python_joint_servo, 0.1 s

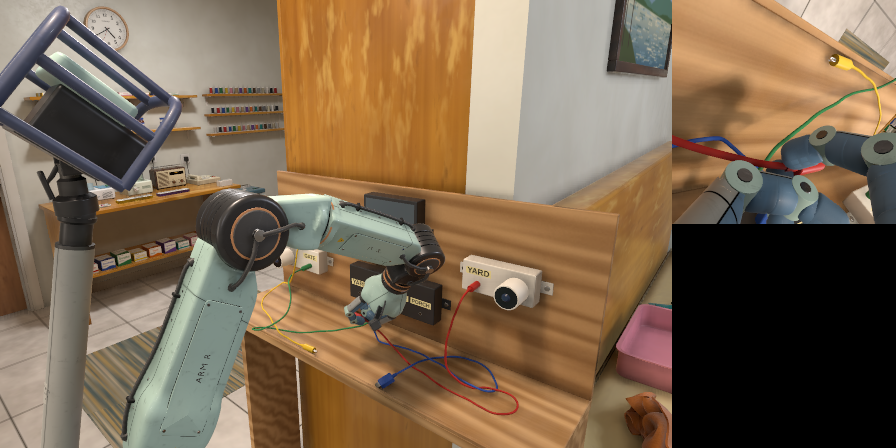R joints 14 7 94 40 76 -114, 478 48 926, 6 59 -81, 3 80 59, 15, tips 0 28 101, 9 2 131, -8 1 131. Torso joints 53. Base. Camera -190 -503 1393, 71 66 -27, 68 -74 -3
arm.servo_j([0.236, 0.114, 1.635, 0.707, 1.334, -1.985])
arm.gripper.move(0.015)
arm.move_thumb(0.000, 0.028, 0.101)
arm.move_index(0.009, 0.002, 0.131)
arm.move_middle(-0.008, 0.001, 0.131)
torso.move(0.053)
base.move(0.000, 0.000, 0.000)

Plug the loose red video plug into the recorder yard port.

arm.servo_j([0.209, 0.053, 1.703, 0.750, 1.219, -1.850])
arm.gripper.move(0.000)
arm.move_index(-0.001, 0.001, 0.125)
arm.move_middle(0.001, 0.001, 0.125)
